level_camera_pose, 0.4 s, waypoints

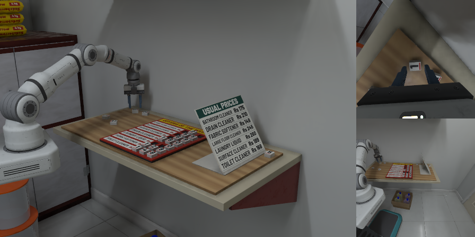R -248 588 2031, 1 100 1, 100 -1 8, 47. Base. Camera 1501, 0 31 95, 100 1 0
R438647758501600501600499508047 B500500500

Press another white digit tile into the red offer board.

R438651758501600501600499506047
